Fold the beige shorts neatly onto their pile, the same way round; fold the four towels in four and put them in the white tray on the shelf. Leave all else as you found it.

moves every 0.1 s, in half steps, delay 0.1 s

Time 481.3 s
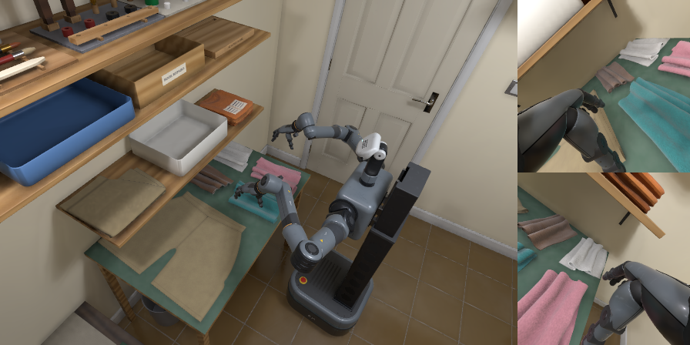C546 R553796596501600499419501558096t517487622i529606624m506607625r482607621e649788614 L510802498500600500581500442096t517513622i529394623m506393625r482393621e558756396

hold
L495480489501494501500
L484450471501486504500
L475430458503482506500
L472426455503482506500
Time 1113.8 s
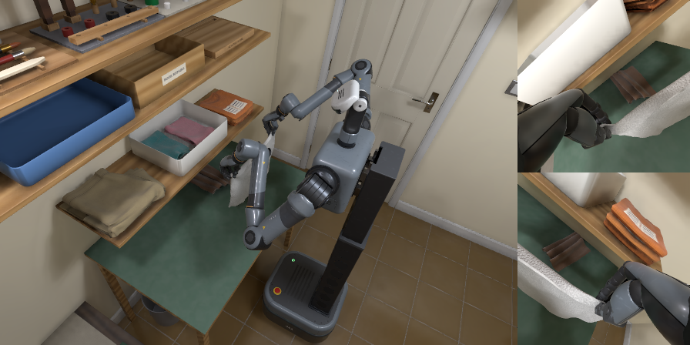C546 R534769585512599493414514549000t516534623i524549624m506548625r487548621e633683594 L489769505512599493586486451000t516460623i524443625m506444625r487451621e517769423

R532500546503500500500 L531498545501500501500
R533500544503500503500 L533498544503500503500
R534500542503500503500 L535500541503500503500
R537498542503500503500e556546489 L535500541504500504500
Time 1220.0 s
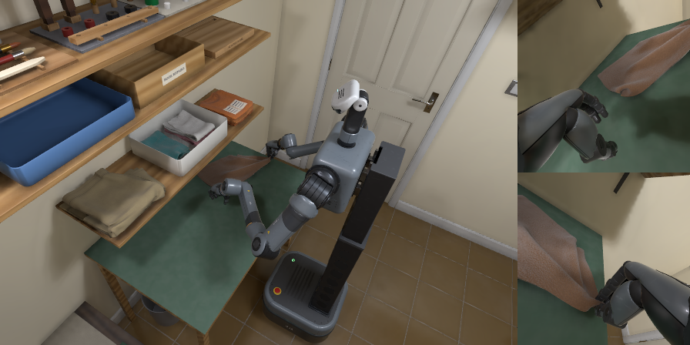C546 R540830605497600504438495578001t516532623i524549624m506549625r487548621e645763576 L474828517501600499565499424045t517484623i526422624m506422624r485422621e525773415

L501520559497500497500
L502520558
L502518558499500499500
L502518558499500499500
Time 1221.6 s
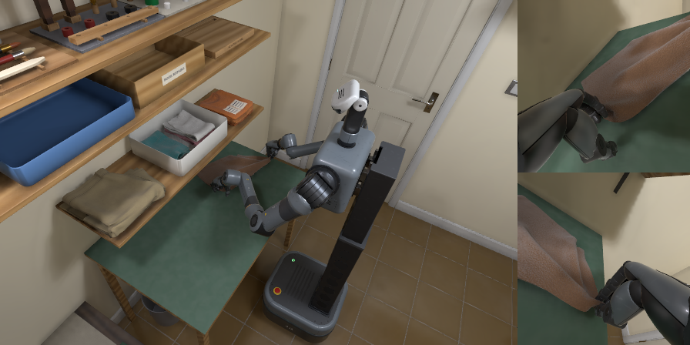C546 R540830605497600504438495578001t516532623i524549624m506549625r487548621e645763576 L474840540504600496565494424045t517484623i526422624m506422624r485422621e523774442

hold
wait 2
R500500500 L501502499
hold
L500504500
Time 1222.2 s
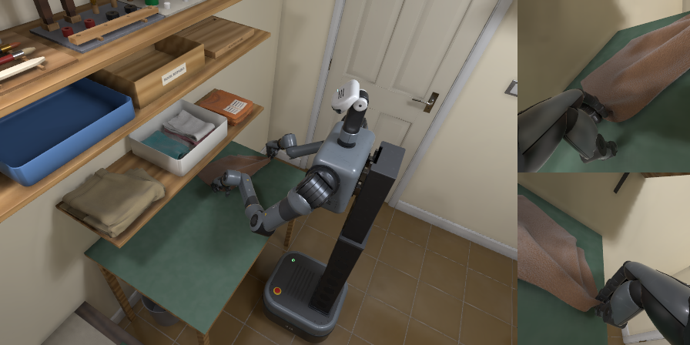C546 R540830605497600504438495578001t516532623i524549624m506549625r487548621e645763576 L474841540504600496565495424045t517484623i526422624m506422624r485422621e523774442

hold
L500502500
L500502500
hold
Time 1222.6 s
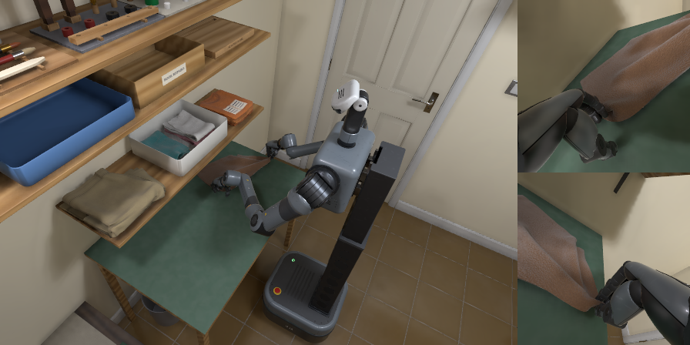C546 R540830605497600504438495578001t516532623i524549624m506549625r487548621e645763576 L474841540504600496565495424045t517484623i526422624m506422624r485422621e523774443

hold
hold
L502500496500498500500
L506502489500496500500
L509504483499494501500
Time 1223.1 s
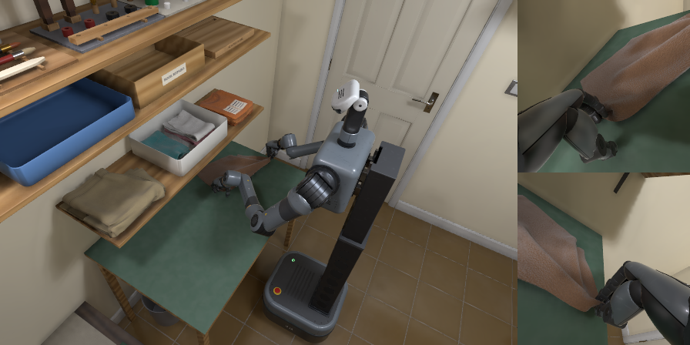C546 R540830605497600504438495578001t516532623i524549624m506549625r487548621e645763576 L474841540504600496566495425045t517484623i526422624m506422624r485422621e523774443

L511504482500494500500
L511502482500494500500
L511504482500494500500
L511504482500494500500i500502500
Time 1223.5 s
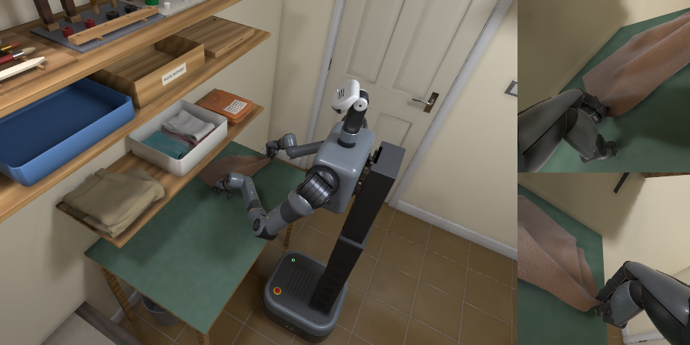C546 R540830605497600504438495578001t516532623i524549624m506549625r487548621e645763576 L477842536503600496569495428046t517484623i527420624m506422624r485422621e526776439

L512504483500494500500i500503500
L512504483
L512504483497496500500i500505500
L512504483497494500500
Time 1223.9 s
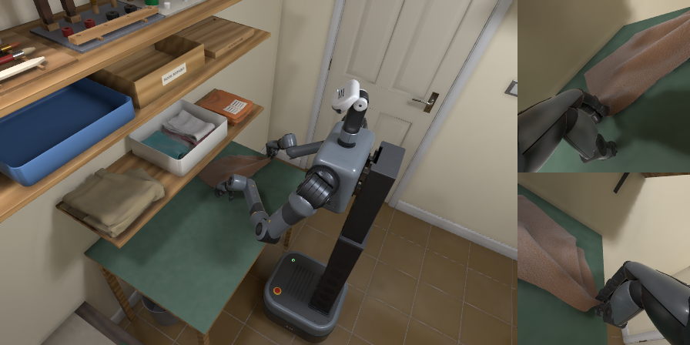C546 R540830605497600504438495578001t516532623i524549624m506549625r487548621e645763576 L479842533503600497571496430047t517484623i527419625m506422624r485422621e528778436

L515504484499494499500i499506500
L515504484499496499500
L515504484499496499500
L515504484499496499500i499505500
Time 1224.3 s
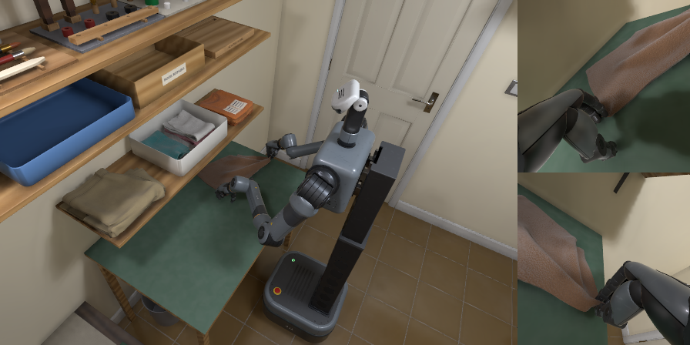C546 R540830605497600504438495578001t516532623i524549624m506549625r487548621e645763576 L481842530503600497574496433046t517484623i526421625m506422624r485422621e531779433

L515504484499496499500
L516504485499494499500i499505500
L516504485
L513504488
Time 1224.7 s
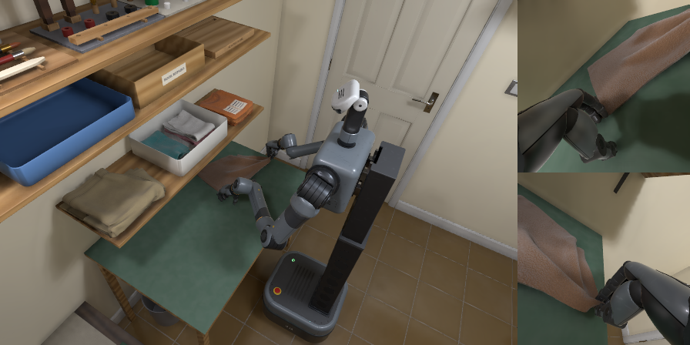C546 R540830605497600504438495578001t516532623i524549624m506549625r487548621e645763576 L484842527503600497577496436046t517484623i526422625m506422624r485422621e534780430

L507504493499498499500
hold
hold
hold
L500488500500500503500i500504499
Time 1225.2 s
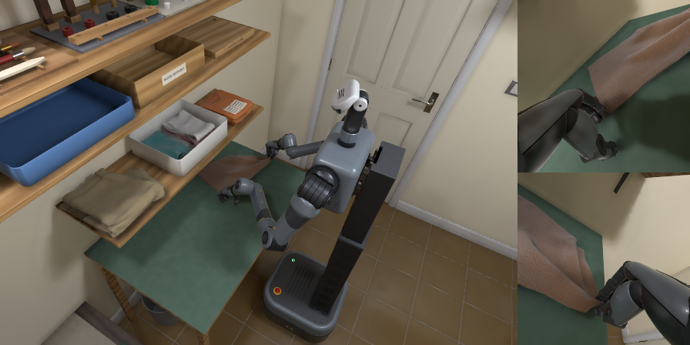C546 R540830605497600504438495578001t516532623i524549624m506549625r487548621e645763576 L486842526504600497577496437045t517484623i526422625m506422624r485422621e535781429

L499476501501502504500
L496478507504500504500i500501499
L494490511503498503500i500497500
L494496517503498503500i500496500
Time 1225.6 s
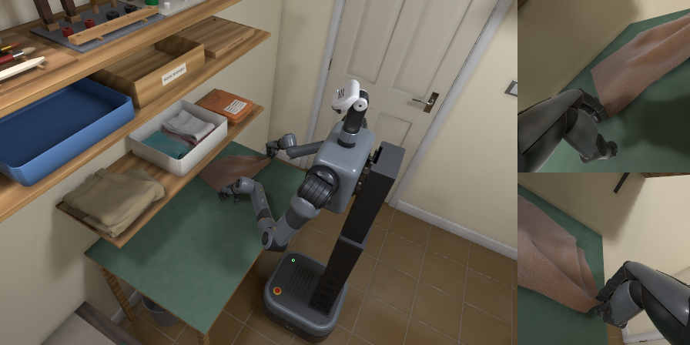C546 R540830605497600504438495578001t516532623i524549624m506549625r487548621e645763576 L485839527501600499577498437044t517484623i526426624m506422624r485422621e535781428

L492496524504498504500
L490496531504498504500
L490496534501498504500
L487498536501498504500
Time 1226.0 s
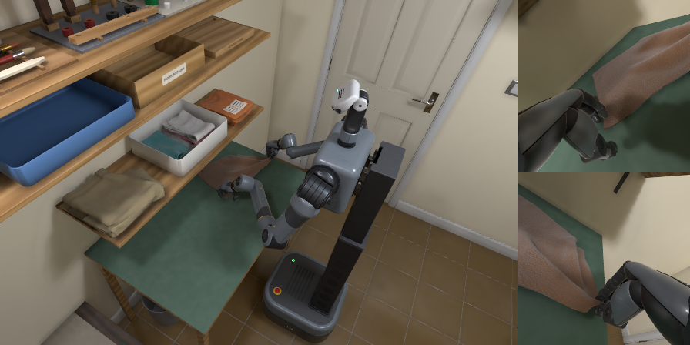C546 R540830605497600504438495578001t516532623i524549624m506549625r487548621e645763576 L483838532498600501578502438045t517484623i526422624m506422624r485422621e535781432

L487500539504498504500
L492500527
hold
hold
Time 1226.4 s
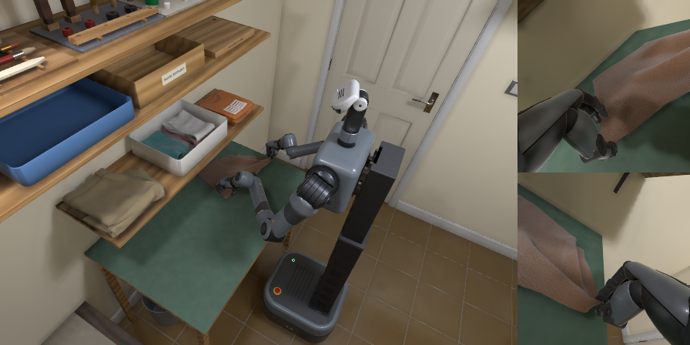C546 R540830605497600504438495578001t516532623i524549624m506549625r487548621e645763576 L481838539496600502579505439046t517484623i526422624m506422624r485422621e534780439

hold
hold
L499506501
L498512504
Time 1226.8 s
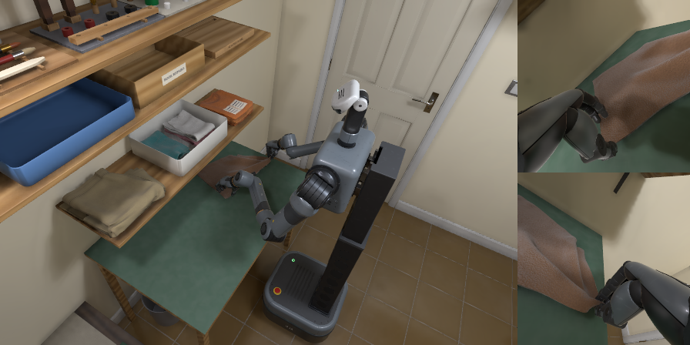C546 R540830605497600504438495578001t516532623i524549624m506549625r487548621e645763576 L481838539496600503579505439046t517484623i526422624m506422624r485422621e534780439

L498514504
L497512503
L499508501
L499502501
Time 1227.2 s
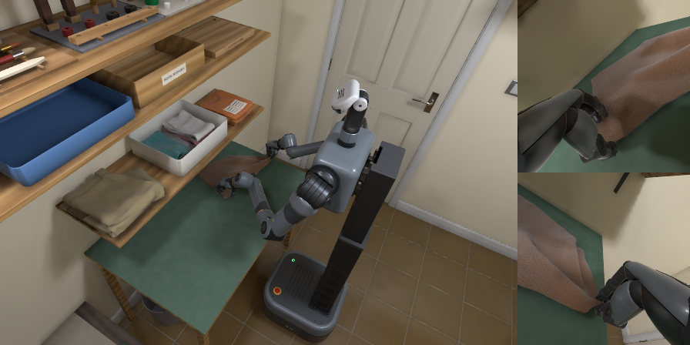C546 R540830605497600504438495578001t516532623i524549624m506549625r487548621e645763576 L480840539496600502579505439046t517484623i526422624m506422624r485422621e534780440

hold
hold
hold
L500502500
L500504500
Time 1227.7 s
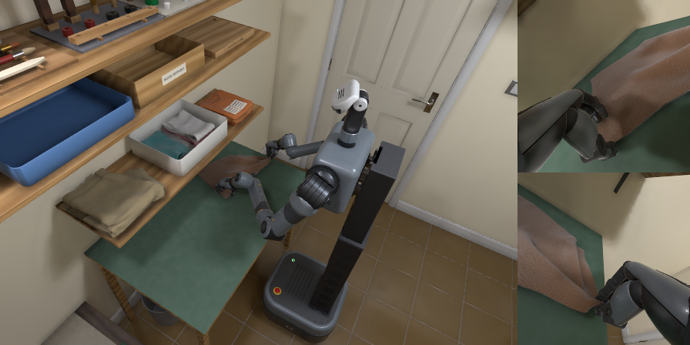C546 R540830605497600504438495578001t516532623i524549624m506549625r487548621e645763576 L480841540496600503579505439046t517484623i526422624m506422624r485422621e534780441

L500506500
L500506500
L500506500
L500506500
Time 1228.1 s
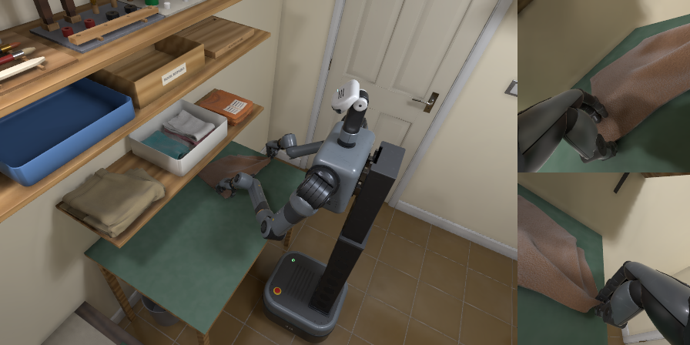C546 R540830605497600504438495578001t516532623i524549624m506549625r487548621e645763576 L480842540496600503579505439046t517484623i526422624m506422624r485422621e534780441

L500506500
L500506500
Lt500500501m500499501
hold
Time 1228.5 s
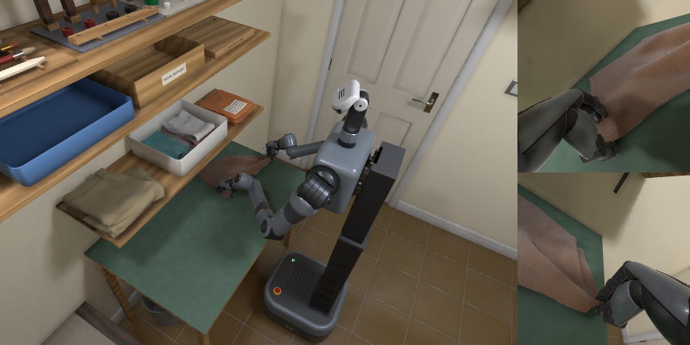C546 R540830605497600504438495578001t516532623i524549624m506549625r487548621e645763576 L480842540496600503579505439046t517484623i526422624m506422624r485422621e534780441

Li500500501
hold
Lt500497500i500502500m500503500r500503500
Lt500495500i499505500m500505500r500505500
Li499506500m500505500r500505500
Lm500506500r500505500
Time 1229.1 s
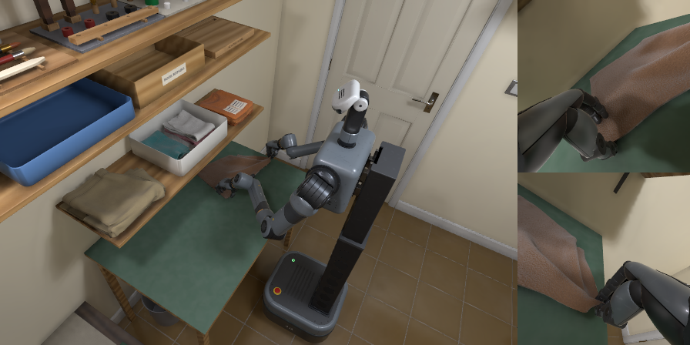C546 R540830605497600504438495578001t516532623i524549624m506549625r487548621e645763576 L480842540496600503579505439043t516484624i526425625m506425625r485425621e534780441

Lt500494500i499506500m500506500r500505500
Li499506500m500506500r500505500
Lt501493499i499507499m500506499r500506500
Lt501492499i499507499m500507499r500506500
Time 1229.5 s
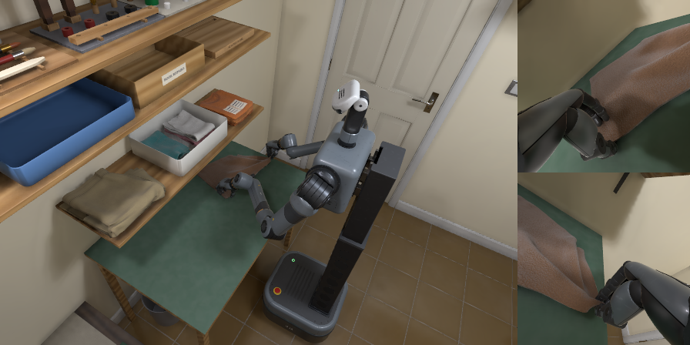C546 R540830605497600504438495578001t516532623i524549624m506549625r487548621e645763576 L480842540496600503579505439036t516483624i526431625m506430625r485431621e534780441

Li499507499r500506500
Lt500494500m500506500r501506500
L500506497500498500500t500494500i500504500m500506500r501506500
Lt500494500i500504501r501506500
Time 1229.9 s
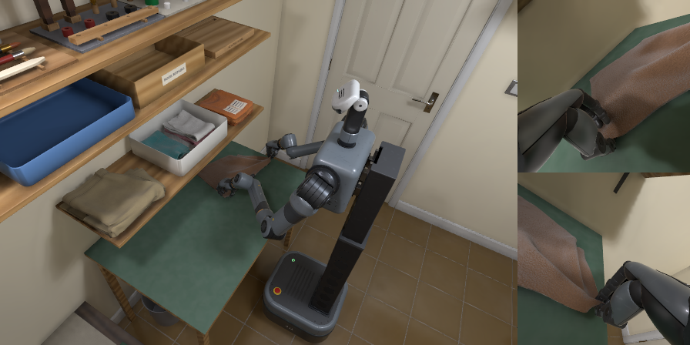C546 R540830605497600504438495578001t516532623i524549624m506549625r487548621e645763576 L480842540496600503579505439026t517478624i525438624m506434625r486438621e534780441

L503508497t500494500i500504500m500502499r501506500
Lt500494500i499505500m500501499r501506500
Lt500493500i499507499r501506500
Lt500492499r501506499
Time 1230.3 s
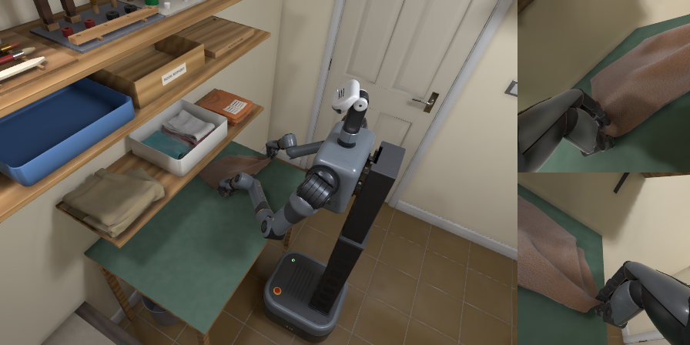C546 R540830605497600504438495578001t516532623i524549624m506549625r487548621e645763576 L480842540495600503579506439019t516473624i525440625m506435625r487445621e534780442

Lt500492500i500503499r501506499
Lt500492500
hold
Lt501492498i499507498m500503499r500495500
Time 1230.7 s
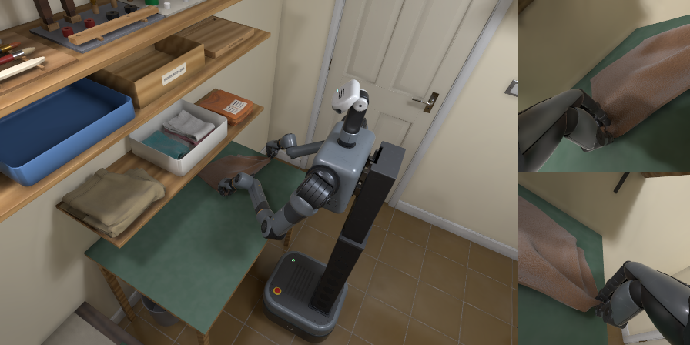C546 R540830605497600504438495578001t516532623i524549624m506549625r487548621e645763576 L480842540495600503579506439013t516467625i525441625m506436625r487452621e534780441

Lt503480492i499515495m500507497r500496500
Lt504469486i498522492m500511496
L500508497t506467484i498523490m500510496
Lt505472486
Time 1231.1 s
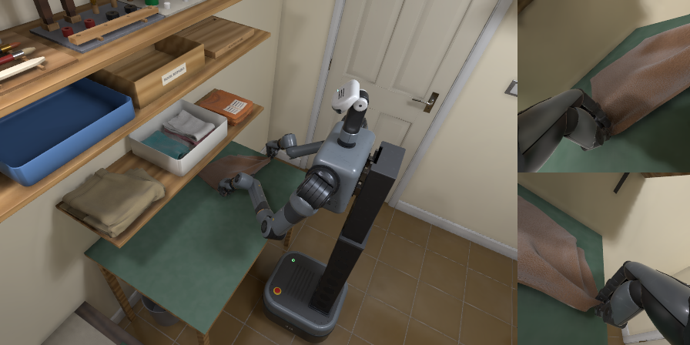C546 R540830605497600504438495578001t516532623i524549624m506549625r487548621e645763576 L480842540495600503579506439000t516459622i524444625m506440623r487448621e534780441

hold
L500508497t505473486
Lm500508497
Lr500501500
Li498521491
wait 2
Lt505474487
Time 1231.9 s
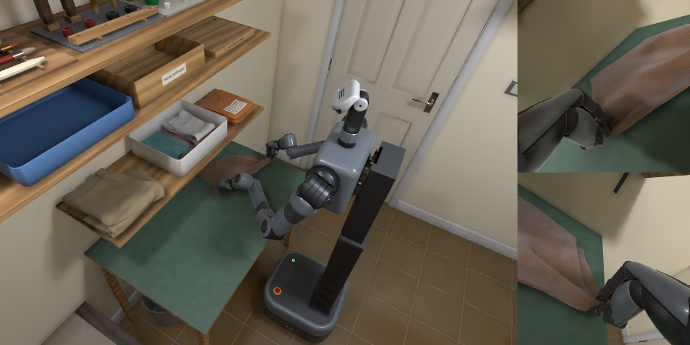C546 R540830605497600504438495578001t516532623i524549624m506549625r487548621e645763576 L480842540495600503579506440000t516457621i524446625m506440624r487449621e534780441

Li498520490m500509496
hold
Li498521490r500501500
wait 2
R497498497500498500500 L502494490t505474486
R496498496500496500500 L503480483499498499500
R496496493500496500500 L503472480t505476487
R497496491500496500500 L503468480500498500500t506478488
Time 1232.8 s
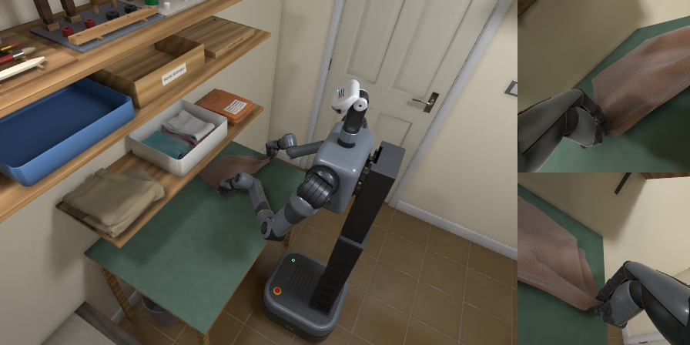C546 R539830605497600504437495577001t516532623i524549624m506549625r487548621e645763576 L480840539496600503580505440000t515453620i524452623m506440624r487450621e535780440

R499496493500496500500 L503466483500498500500
R497496494500496500500 L503468486500496500500
R497498497500496500500 L502482490
L500494497
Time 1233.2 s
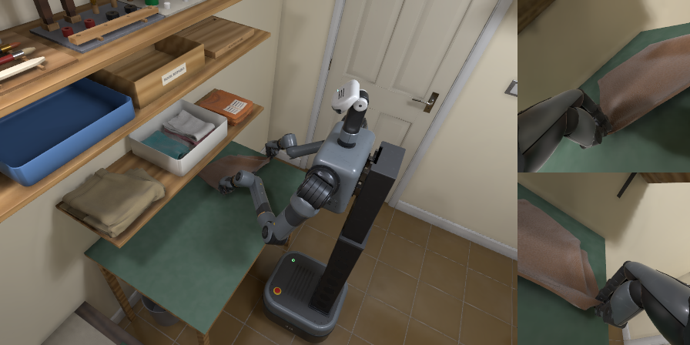C546 R539829603497600504435495576001t516532623i524549624m506549625r487548621e645763577 L481833535496600503581505442000t514453620i524451623m506440624r487450621e535781435

hold
hold
hold
hold
R500484494500498500500 L506478489
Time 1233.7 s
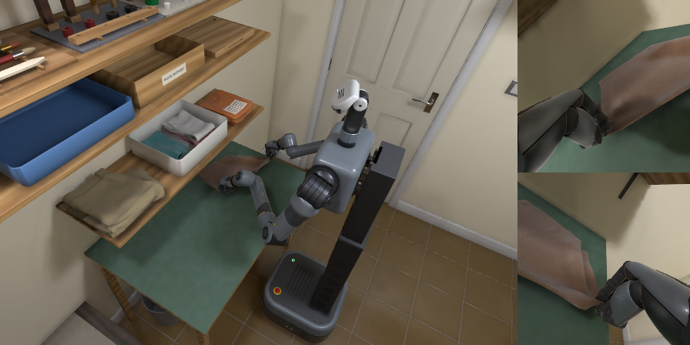C546 R538829603497600504434495575001t516532623i524549624m506549625r487548621e645762577 L481833535496600503581505442000t514453620i524451623m506440624r487450621e535781435

R500468489500496500500 L512458478500498500500
R500460486500494500500 L515450472
R500460486500494500500 L515450472500498500500
R499460487500494500500 L512450475500496500500e499498476
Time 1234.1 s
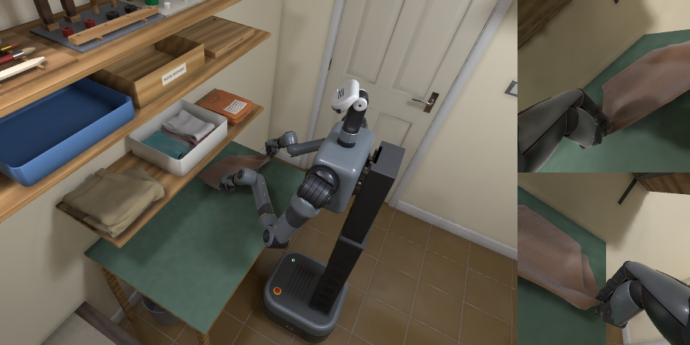C546 R538824601496600504432495573001t516532623i524549624m506549625r487548621e646760578 L483825531496600503582505443000t514453620i524451623m506440624r487450621e537781431

R498458486500494500500 L509452475e498498477
R498456486 L508450473500498500500
R498454483501496501500 L508450473501498501500
R498450483503496503500e507482510 L508450473500498503500
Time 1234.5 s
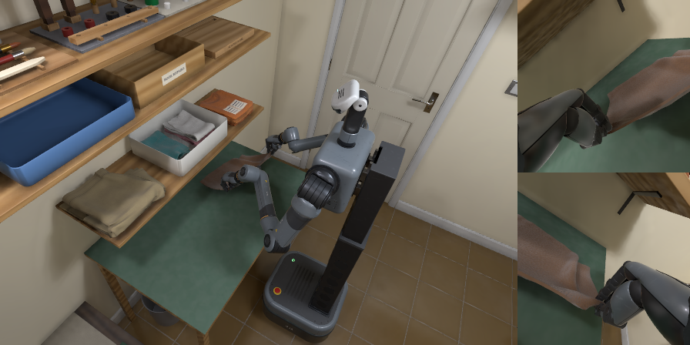C546 R538815598496600504429495570001t516532623i524549625m506549625r487548621e648757580 L485814526495600504583506445000t514453620i524451623m506440624r487450621e537781426

R498448480503498503500e505482511 L508448473501498504500
R496448481503498503500 L507448472501498504500
R495448480503498503500 L505450473503496503500
R494448479503498503500 L501448475503496503500
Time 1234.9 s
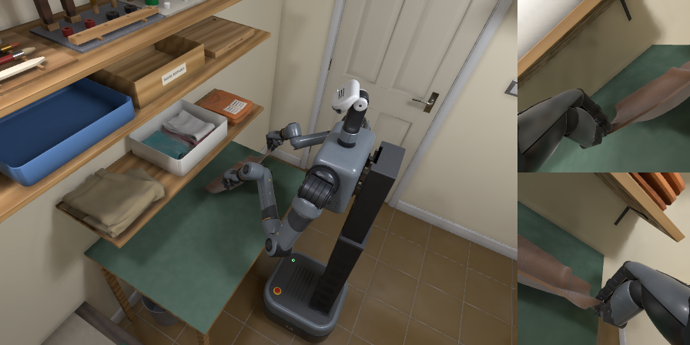C546 R537804595494600506428491569001t516532623i524549625m506549625r487548621e649754582 L487803520492600505584509446000t514453620i524451623m506440624r487450621e538781421

R492448480504496504500 L499450473501498504500
R488448481 L495450474501498504500
R487448480503498503500 L492450474501496504500
R482446478504498504500 L490448474501496504500
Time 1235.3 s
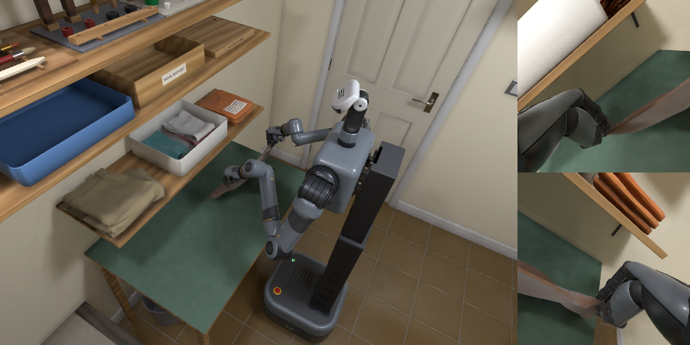C546 R536792590491599508427488567001t516532623i524549625m506549625r487548621e648753583 L487792514489599507585513448000t514453620i524451623m506440624r487450621e539780419

R481446477504498504500e474498516 L485446473501496504500e486492491
R480446475504498504500 L484446471503496506500e485492490
R477448475504498504500 L484448468504496504500
R474454472504496504500 L483456467503496503500
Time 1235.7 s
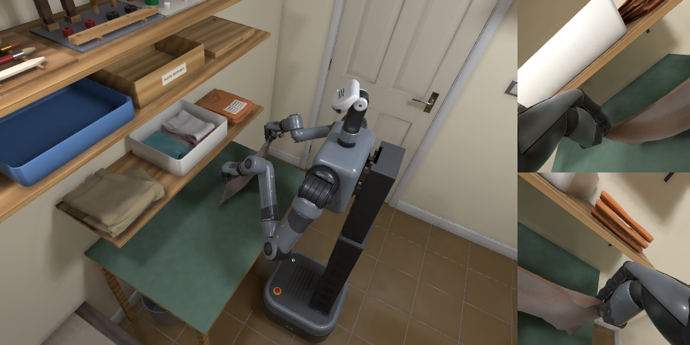C546 R531781586488599511426484566001t516532623i524550625m506549626r487548621e643753586 L484781509485599508586517451000t514453620i524451623m506440624r487450621e536779417

R474462472504496504500 L480464467501494504500
R473472471 L477472467503494506500
R470480468503498503500 L474480464503494506500
R466484466504498504500 L470484462501496504500m500510496
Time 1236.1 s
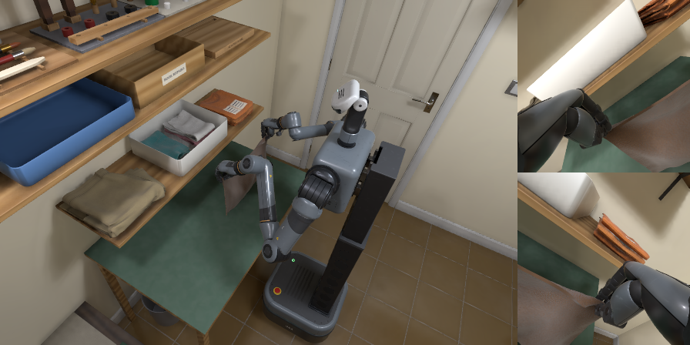C546 R526772580485598513426480564000t516532623i524550625m506549626r487548621e634755588 L479772502482598510587520455000t514453620i524452623m506440624r487450621e536778414

R463486463503496506500 L467486462501496504500
R460490463503496506500 L465490459503494506500
R459492462 L460492458503494506500
R456494459503498503500e435510495 L458494455503494506500
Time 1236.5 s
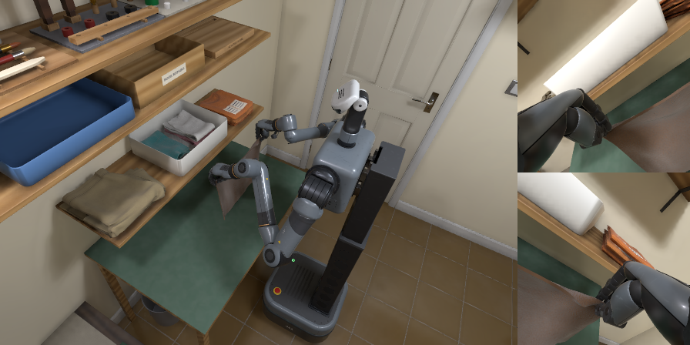C546 R518769572481597515425475562000t516533623i524550625m506549626r487548621e622759588 L472770493478597511588524458000t514453620i524452623m506440624r487450621e537777409

R456496459504498504500e439508494 L458496458501496504500
R473498474 L473498474500496503500
R490500490 L490500490
hold
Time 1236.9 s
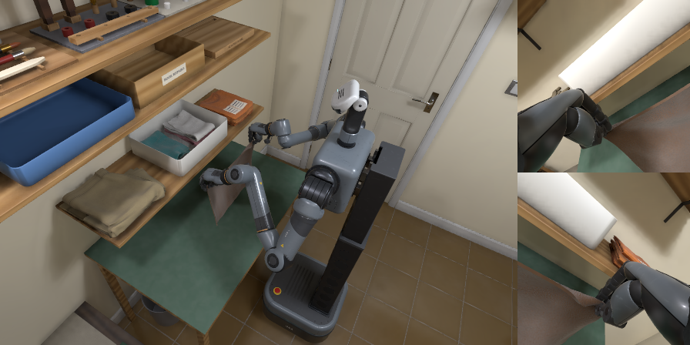C546 R509769564479596518425473560000t516533623i524550625m506549626r487548621e610761587 L464769485475596511588527461000t514453620i524452623m506440624r487450621e538776405

hold
hold
hold
hold
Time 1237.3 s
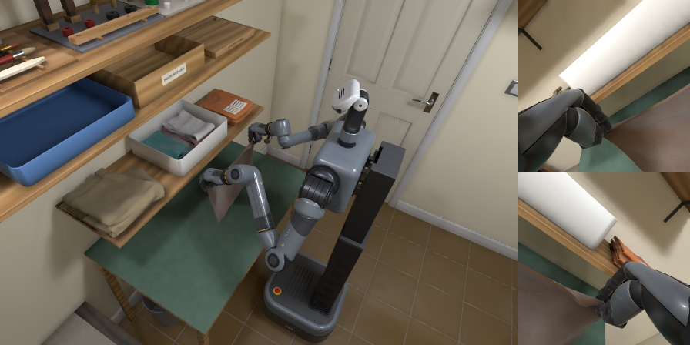C546 R509769564479596517425473560000t516533623i524550625m506549626r487548621e610761586 L464769485475596511588527462000t514453620i524452623m506440624r487450621e538776405

hold
hold
hold
hold
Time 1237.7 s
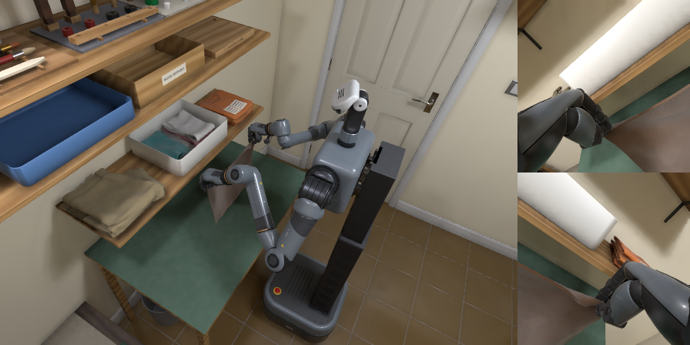C546 R509769564479596517425473560000t516533623i524550625m506549626r487548621e610761586 L464769485475596511588527462000t514453620i524452623m506440624r487450621e538776405

hold
hold
hold
hold
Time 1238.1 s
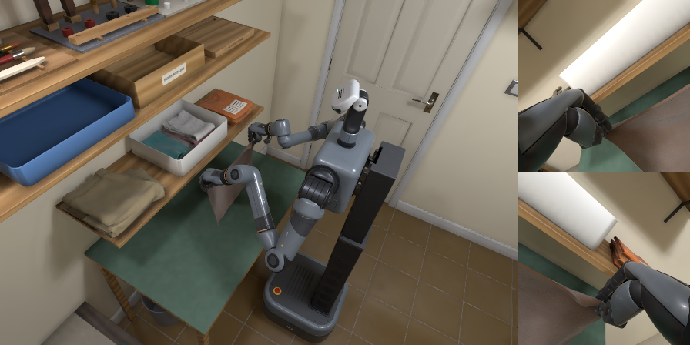C546 R509769564479596517425473560000t516533623i524550625m506549626r487548621e610761586 L464769485475596511588527462000t514453620i524452623m506440624r487450621e538776405

hold
hold
hold
hold
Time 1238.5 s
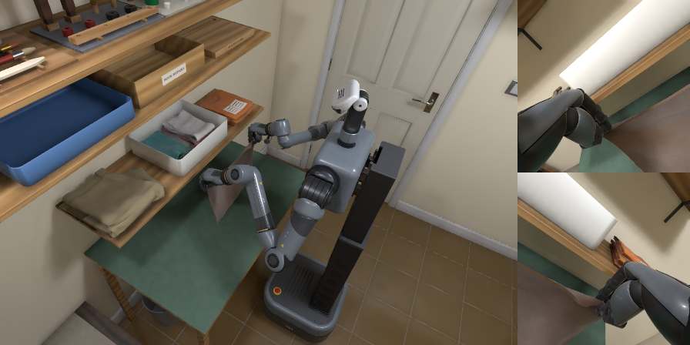C546 R509769564479596517425473560000t516533623i524550625m506549626r487548621e610761586 L464769485475596511588527462000t514453620i524452623m506440624r487450621e538776405

hold
hold
hold
hold
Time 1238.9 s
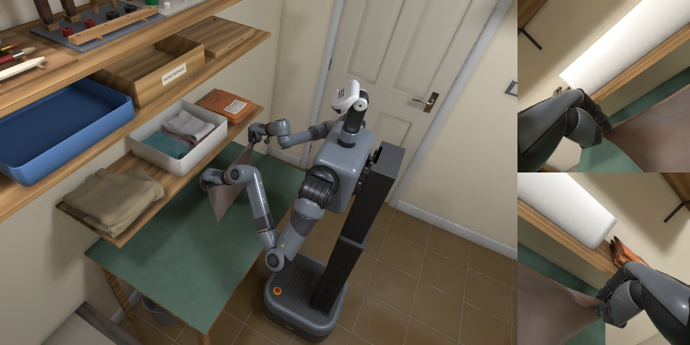C546 R509769564479596517425473560000t516533623i524550625m506549626r487548621e610761586 L464769485475596511588527462000t514453620i524452623m506440624r487450621e538776405

hold
hold
hold
hold
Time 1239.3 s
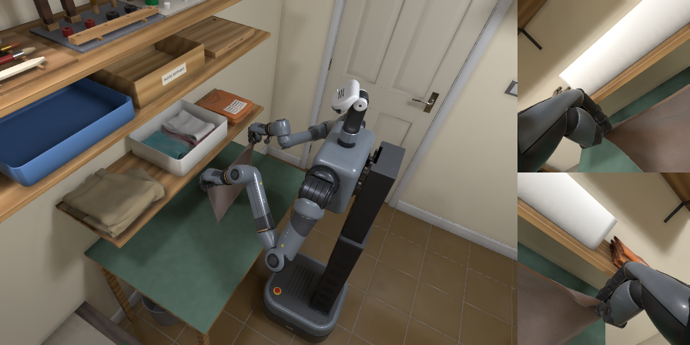C546 R509769564479596517425473560000t516533623i524550625m506549626r487548621e610761586 L464769485475596511588527462000t514453620i524452623m506440624r487450621e538776405

hold
R516498493493498493500 L514498492497502491500
R530496485488498484500 L529496484492502483500
R537496481485500481500 L535496479491500478500e484494498
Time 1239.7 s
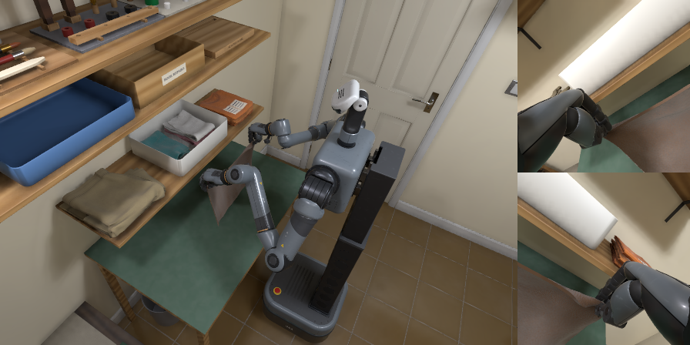C546 R510769564481597515424475560000t516533623i524550625m506549626r487548621e611761586 L465769484477597510589525461000t514453620i524452623m506440624r487450621e538776405

R536498480485500481500 L533498477491500478500e486494500
R532498481485500481500 L532498478489500477500
R533498483485500481500 L533498480489500477500
R533502483484500480500 L532502481489500477500
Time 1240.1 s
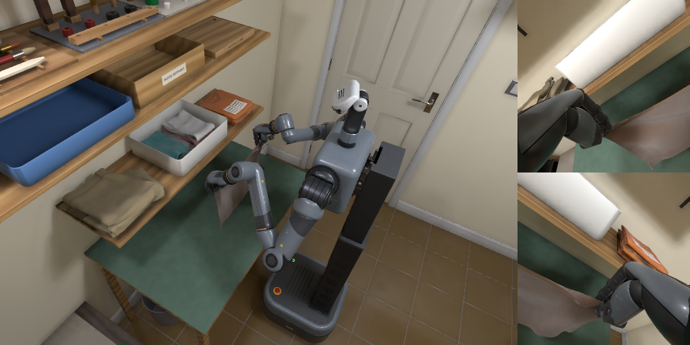C546 R518768559494600504422493562000t516532623i524550625m506549625r487548621e610763585 L473768479493600504591508460000t514453620i524452623m506440624r487450621e536775405

R533504483484502480500 L532504481488500476500
R532506484484502480500e492506491 L532506481488500476500
R529508484484502480500e495490510 L529508481489502477500
R519506491491502487500e498486513 L517504489492502486500
